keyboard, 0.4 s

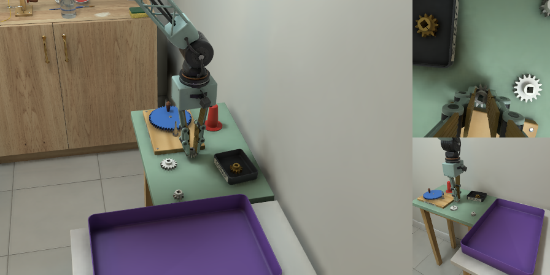R 2 982 1336, 0 100 0, -94 0 -34, 20. Camera 1830, 3 58 81, 100 -5 0

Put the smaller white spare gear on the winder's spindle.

> a38 r55 w9 q6 x20
